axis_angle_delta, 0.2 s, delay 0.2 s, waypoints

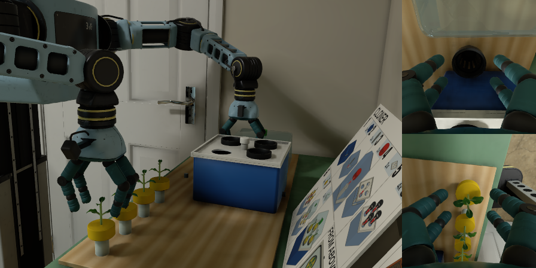R 296 -292 964, 0 0 -100, -100 4 0, 56, tips 19 -36 131, 19 36 131, -19 35 131, -19 -35 131. L 508 197 953, 0 0 -100, 99 -17 0, 67, tips 19 41 131, 19 -41 131, -19 -41 131, -19 41 131. Base. Camera 554 -832 1219, -16 96 -22, 99 17 3

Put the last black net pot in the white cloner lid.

right position: 0.0 0.0 0.0; rotation: -0.04 -0.74 -0.67 0.3; gripper: 5.6; thumb: 0.0 -0.1 0.0; index: 0.0 -0.1 -0.1; middle: 0.0 0.0 0.0; ring: 0.0 0.0 0.0
left position: 0.0 0.0 -2.4; rotation: 0.92 0.37 0.14 0.2; gripper: 5.1; thumb: 0.0 -0.8 0.0; index: 0.0 0.8 0.0; middle: 0.0 0.8 0.0; ring: 0.0 -0.8 0.0
base: 0.1 0.0 0.0
